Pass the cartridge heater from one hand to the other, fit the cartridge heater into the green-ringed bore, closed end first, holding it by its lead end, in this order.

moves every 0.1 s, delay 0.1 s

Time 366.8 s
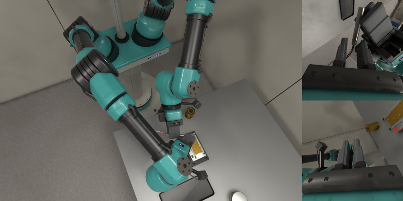C566 R535688290555548569486586451008 L521687290510566426512425435022

hold
hold
L500499500500500500477
hold
L501500500
hold
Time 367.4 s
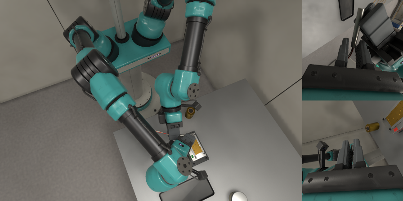C566 R535688290555548569486586451008 L521687290511566426512425435014

R500500500500500501500
L500500500
hold
hold
hold
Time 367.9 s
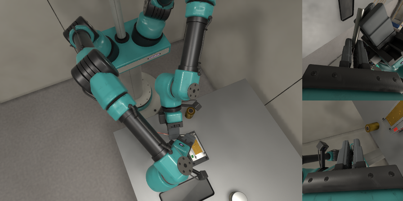C566 R536688290554548569486586451008 L521687290511566426512425435008

hold
R500500500500500500512
hold
hold
hold
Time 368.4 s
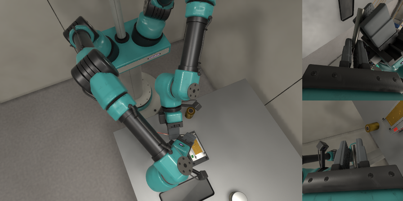C566 R535688290554548569486586451021 L521687290511566426512425435008

R500500500500500500506
R500496494
R500491484500500500518
R498491471498502499500 L500505497501499500500
R495495461497504497500 L500512493503497499500
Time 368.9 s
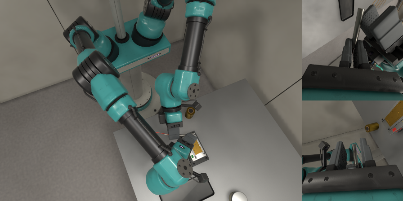C566 R536686287554548569486586451035 L521687290511566426512425435008

R489504458495506495500 L500521489505495498500
R484516461493508493500 L499527485507493498500
R481523464492510492500 L499532482508491498500
R480526464491511492500 L499537479509490498500
R479526465491511492500 L499538479509490497500
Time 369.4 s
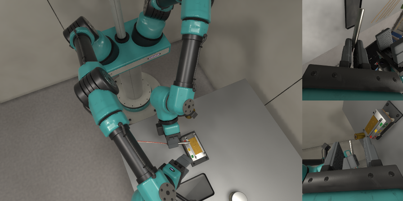C566 R529691266567548556488582444044 L521699283520573435518432429008

R479526465491511492500 L499539479509490497500
R481523468491510493500 L499538479509490497500
R483521471492509494500 L500539479509490497500
R486517477494507495500 L501536483508491498500
R489514482496506496500 L504533487507492498500
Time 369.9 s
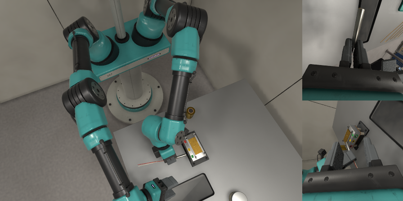C566 R519704248582545534487574434044 L521721271534582454530444422008

R494508489497504497500 L508526493505495498500
L511518499
L509509502500499500500
R499500500 L504504502
R499500500
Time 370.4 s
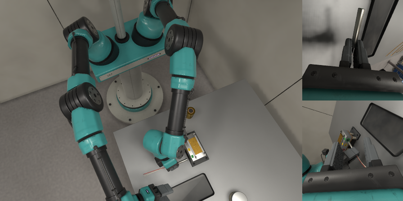C566 R516708243586543527487571431044 L526733268539585464535450421008

hold
hold
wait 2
L504501502
L508502503500501499500
L508501503
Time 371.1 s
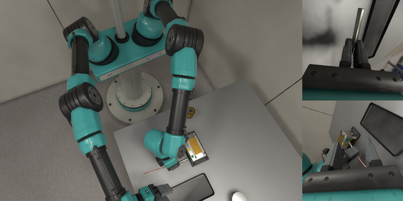C566 R516708243586543527487571431044 L527734269539584464535450421008

L505500503
L504500502
L504500501
L504499501
L504499502
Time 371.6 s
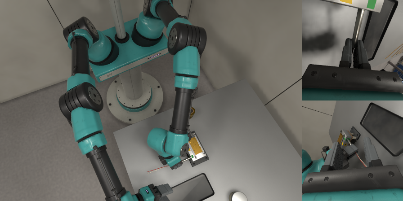C566 R516708243586543527487571431044 L530734270539584463534450421008

hold
hold
hold
L503500501
L507500503
L510500504
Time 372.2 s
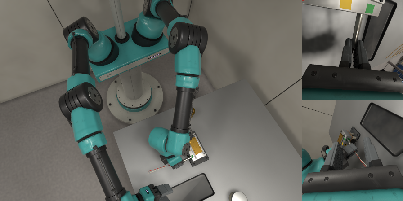C566 R516708243586543527487571431044 L531734271539584463534450421008

L511500505
L512500505
L512500505
L510500504
L507500503
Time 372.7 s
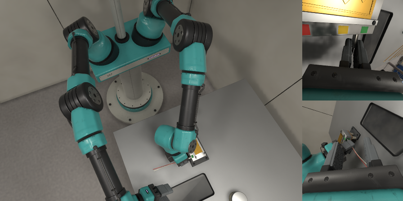C566 R516708243586543527487571431044 L537734273540584463534449421008

L505500502
L503500501501500500520
hold
hold
hold
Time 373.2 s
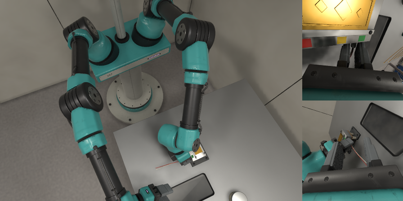C566 R516708243586543527487571431044 L539734274539585464534450420017

hold
hold
L499500500
L495499499
L491498499
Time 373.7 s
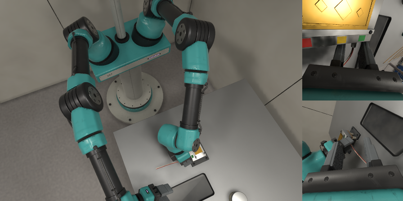C566 R516708243586543527487571431044 L539734274539585464534450420028

L493498499
hold
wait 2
L501500500
L501499500500500500478
hold
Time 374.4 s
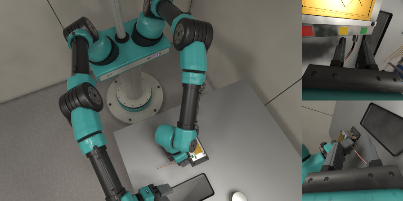C566 R516708243586543527487571431044 L537733274539585464534450420028

hold
hold
hold
hold
L501500500500500500497
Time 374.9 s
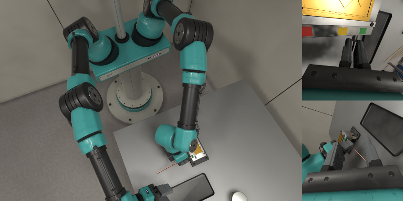C566 R516708243586543527487571431044 L537733274539585464534450420008

L503500502
L506500503
L507500503
L506500502
L505500502
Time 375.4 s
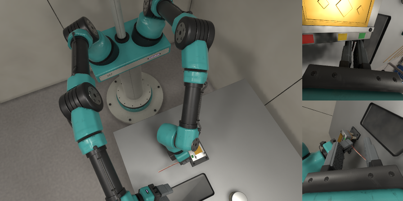C566 R516708243586543527487571431044 L539733275539585464534450420008

L504500502
hold
hold
R500500500 L502501500
L500501500500499500526
hold
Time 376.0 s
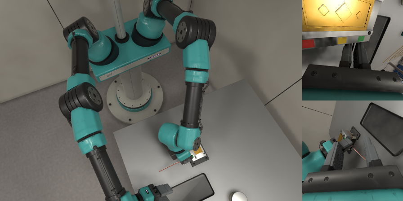C566 R516708243586543527487571431044 L539733275539585464534450420008

R500500500
hold
R500500500 L500499500
hold
L500499500500500500516
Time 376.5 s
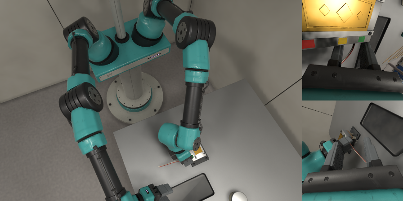C566 R516708243586543527487571431044 L540733275539585464535450421034

L497494502
L494487505
L491480508
L488474510
L485464509
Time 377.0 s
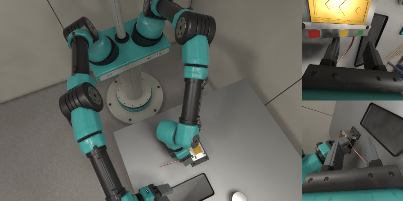C566 R516708243586543527487571431044 L537728277539585464535450421050

L484459508
L485461507
L487467505
L490474503
L493481503
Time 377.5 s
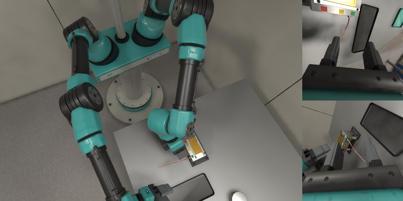C566 R516708243586543527487571431044 L529708281539585464535450421050

L497490502
hold
hold
L500500500
hold
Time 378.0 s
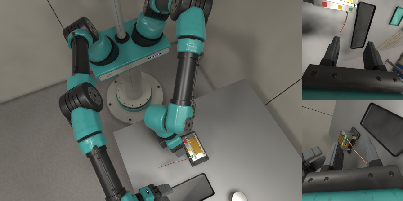C566 R516708243586543527487571431044 L527703282539585464535450421050

hold
hold
hold
hold
hold
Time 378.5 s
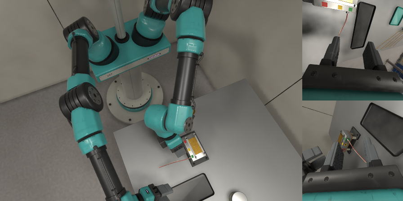C566 R516708243586543527487571431044 L527703282539585464535450421050

done
